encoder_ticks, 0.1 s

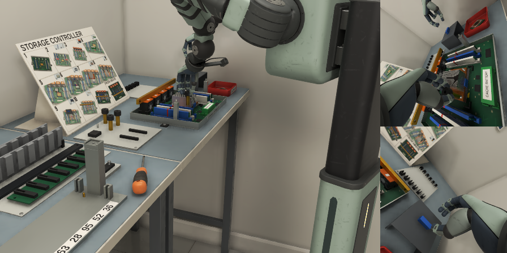R joints 118 14 1 68 -13 -16 -27, 673 -251 134, 1 0 -100, 94 35 1, 28, tips 12 19 104, 20 60 105, 5 59 105, -8 34 56. L joints 112 7 49 113 41 33 -11, 474 -2 76, 5 -2 -100, -94 34 -5, 13, tips 13 -26 104, 18 -51 105, 3 -52 105, -11 -46 102. Torso joints 795. Base. Camera -434 1052 481, 61 -71 -36, -75 -66 2
3386,2205,2058,2820,1896,1861,1745,28,12,19,104,20,60,105,5,59,105,-8,34,56,3323,2128,2611,3332,2509,2420,1918,13,13,-26,104,18,-51,105,3,-52,105,-11,-46,102,795,0,0,2048

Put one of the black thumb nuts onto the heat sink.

3385,2205,2058,2819,1896,1861,1745,28,12,19,104,20,60,105,5,59,105,-8,34,56,3317,2125,2607,3328,2505,2426,1916,0,14,-41,99,17,-42,102,4,-47,103,-11,-47,102,795,0,0,2048
